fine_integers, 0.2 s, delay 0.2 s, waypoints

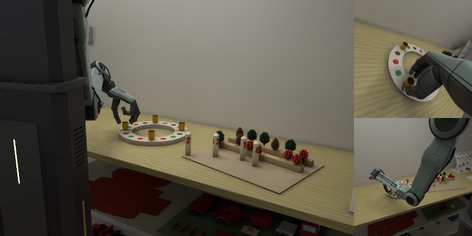R 616 82 71, 0 0 -100, 49 -87 0, 37, tips 20 28 148, 31 84 150, 8 84 150, -13 48 79. Base. Camera -813 -559 506, 93 26 -26, 27 -96 1
61618,8202,7060,-30382,-7862,11,3655,1962,2840,14817,3124,8420,14966,844,8391,14994,-1340,4845,7898,0,0,0

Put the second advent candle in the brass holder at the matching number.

58601,2730,10053,-30110,-9147,-22,3210,1965,3097,14818,3102,8337,14966,844,8188,14995,-1341,4851,8029,13,0,-9
